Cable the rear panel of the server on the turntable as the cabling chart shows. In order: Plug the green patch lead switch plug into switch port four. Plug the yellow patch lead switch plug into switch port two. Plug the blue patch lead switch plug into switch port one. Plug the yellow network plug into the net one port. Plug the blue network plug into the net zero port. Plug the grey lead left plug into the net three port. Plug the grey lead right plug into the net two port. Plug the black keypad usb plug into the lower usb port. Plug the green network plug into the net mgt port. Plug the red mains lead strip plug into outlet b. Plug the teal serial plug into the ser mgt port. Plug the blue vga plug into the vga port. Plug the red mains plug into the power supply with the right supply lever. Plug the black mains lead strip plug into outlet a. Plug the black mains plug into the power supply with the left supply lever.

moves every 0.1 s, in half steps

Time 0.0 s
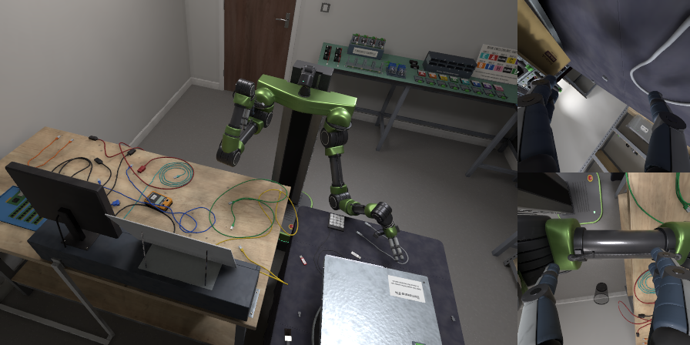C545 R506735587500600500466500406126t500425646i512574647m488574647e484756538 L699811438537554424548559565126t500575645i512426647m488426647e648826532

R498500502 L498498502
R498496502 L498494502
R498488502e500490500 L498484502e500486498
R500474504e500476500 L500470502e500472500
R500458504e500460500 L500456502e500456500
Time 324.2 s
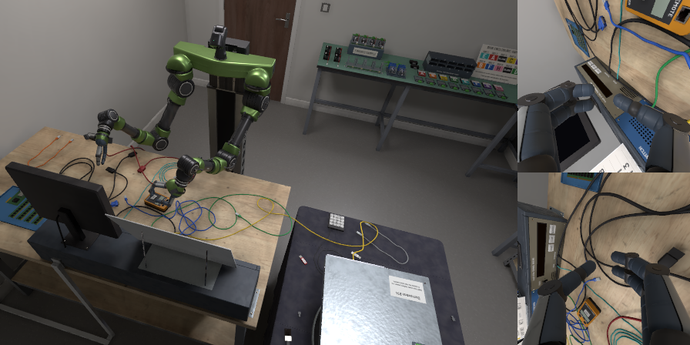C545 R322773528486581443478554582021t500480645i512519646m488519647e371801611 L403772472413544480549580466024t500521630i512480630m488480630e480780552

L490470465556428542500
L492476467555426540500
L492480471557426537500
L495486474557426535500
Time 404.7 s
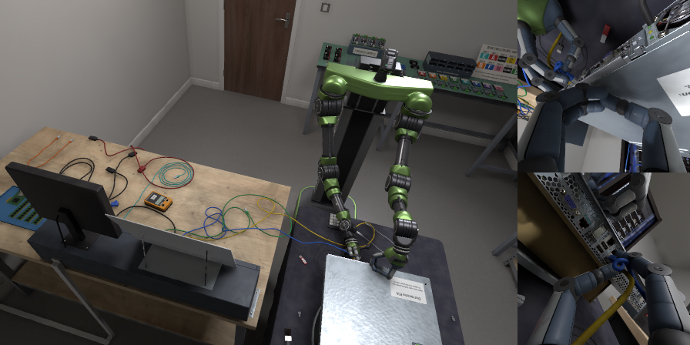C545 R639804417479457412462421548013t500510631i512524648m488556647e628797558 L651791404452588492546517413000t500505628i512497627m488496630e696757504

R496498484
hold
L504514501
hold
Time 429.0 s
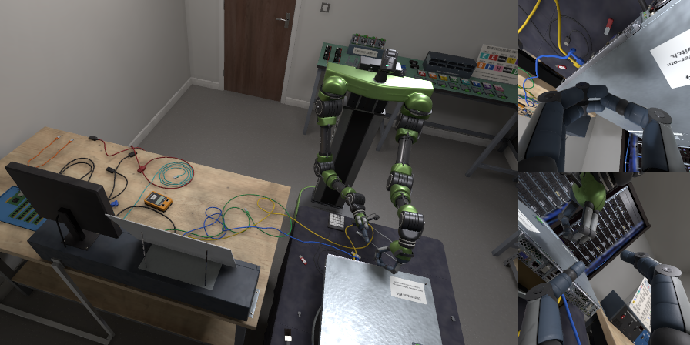C545 R645775440479457412462421547063t500464646i512532647m488557646e627808578 L651778404453588492546517413000t500505629i512497629m488496630e696753502

R498472502e502474498 L500474502e500470498
R500460504e502458498 L500460502e500456498
R500448504e501448496 L500448504e500446498
R500436504e501442496 L500436504e500436498
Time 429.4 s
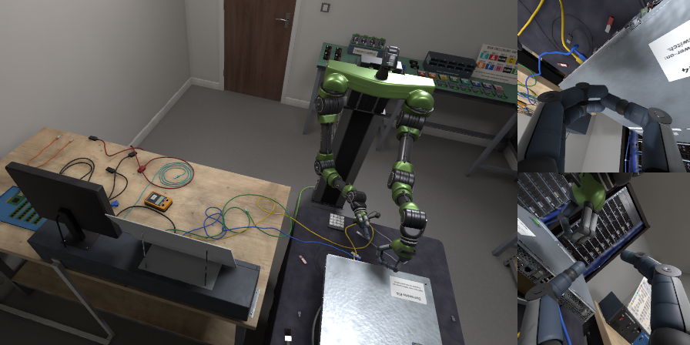C545 R645769440479457412462421547063t500464646i512532647m488557646e627803578 L651773404452588492546517413000t500505629i512497629m488496630e696748502

R500428502e501438494 L500428504e500432496
R500432502e501438494 L498430502e500432496
R500436502e501440494 L498436502e500434498
R498440502e501442496 L500440502e500436498
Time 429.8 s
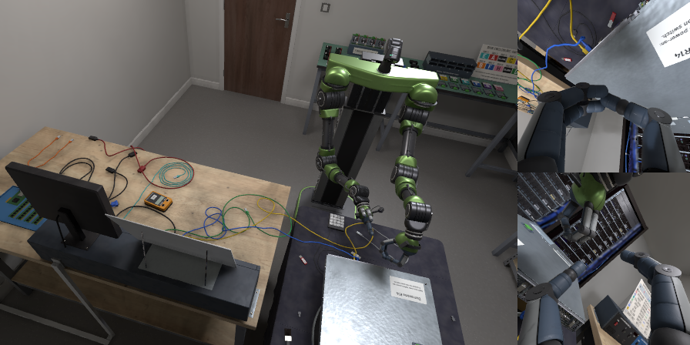C545 R645759440479457412462421547063t500464646i512532647m488557646e627793578 L651762404452588492546517413000t500505629i512497629m488496630e696738502

R498442502e501442496 L500442504e500440498
R498442502e501442496 L500440504e500438498
R500444502e501442496 L500444504e500440498
R500442502e501442496 L500442504e500438498
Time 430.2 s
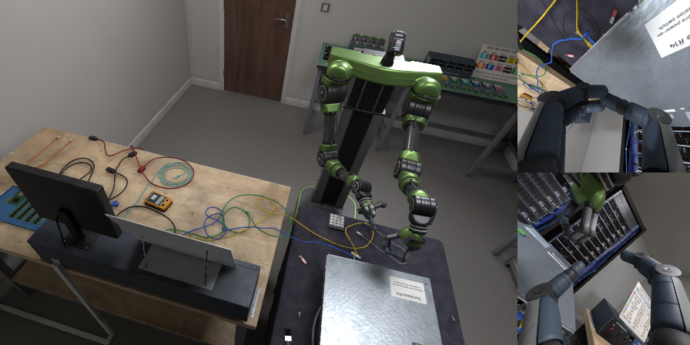C545 R645750440479457412462421547063t500464646i512532647m488557646e627784578 L651753404453588492546517413000t500505629i512497629m488496630e696729502

R500444502e501442496 L500444502e500438498
R500442504e501442496 L500440502e500438498
R500444504e501442496 L500442502e500438498
R500442504e501442496 L499442504e500438498
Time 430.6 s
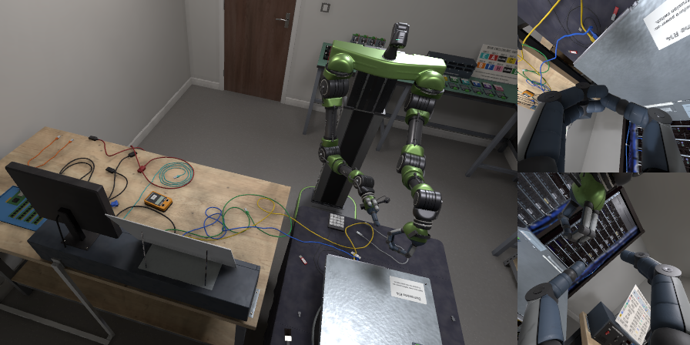C545 R645741440479457412462421547063t500464646i512532647m488557646e627776578 L651745404452588492546517413000t500505629i512497629m488496630e696720502

R500442502e501442496 L499442504e500438498
R498442502e501442496 L499442504e500440498
R498444502e501442496 L500444504e500440498
R498444502e501442496 L500444504e500440498
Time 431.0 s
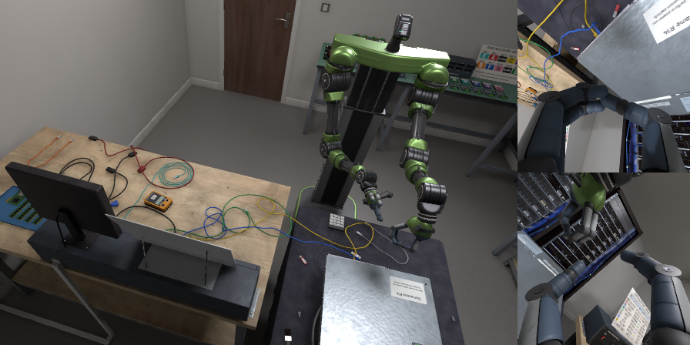C545 R645732440479457412462421547063t500464646i512532647m488557646e627767578 L651736404452588492546517413000t500505629i512497629m488496630e696712502

R500442504e501442496 L500442504e500438498
R500444504e501442496 L500442504e500438498
R500444504e501442496 L500444504e500438498
R500450502e500442498 L500450504e500440500
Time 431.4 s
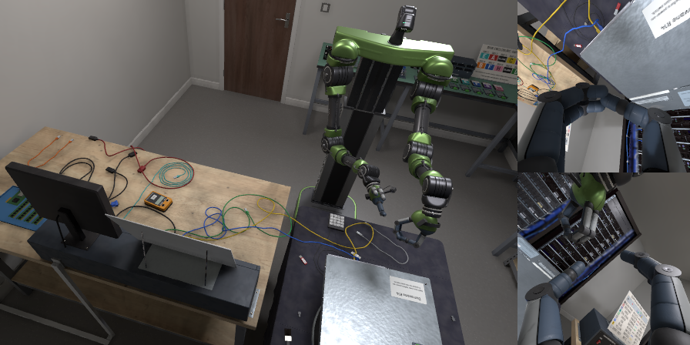C545 R645724440479457412462421547063t500464646i512532647m488557646e627758578 L651727404453588492546517413000t500505629i512497629m488496630e696703502

R498458502e500446498 L500458502e500448500
R498472502e500462498 L500470502e500460500
hold
hold
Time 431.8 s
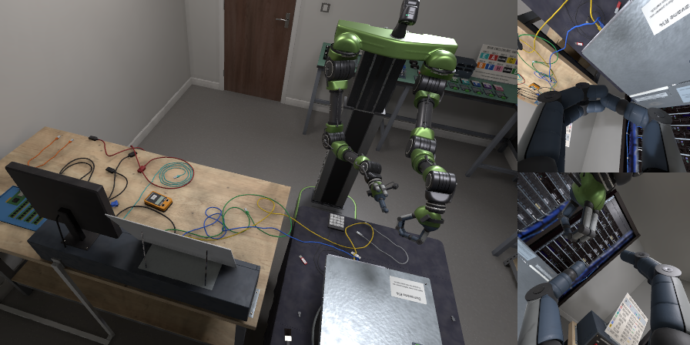C545 R645719440479458412462420547063t500464646i512532647m488557646e627752578 L651722404453588492546517413000t500505629i512497629m488496630e696697502

hold
L499496504
hold
R500496504
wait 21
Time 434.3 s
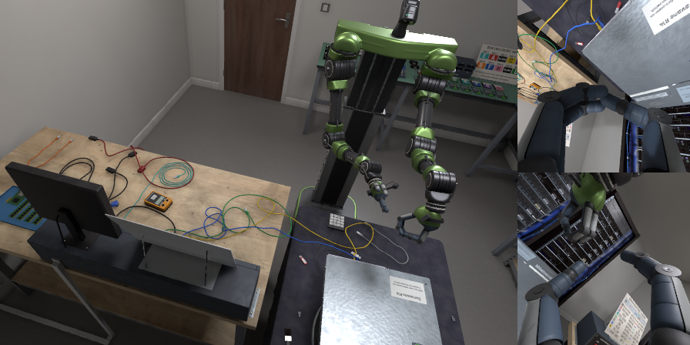C545 R645719440479457412462421547063t500464646i512532647m488557646e627751578 L651722404453588492546517413000t500505629i512497629m488496630e696697502

L526516515508496497500t500499500i500499501m500500499
L556538527517490492500t500505500i500495501m500495500
L592564543527482489500t500512500i500488501m500488500
L616582554535476486500t500515500i500485500m500486500
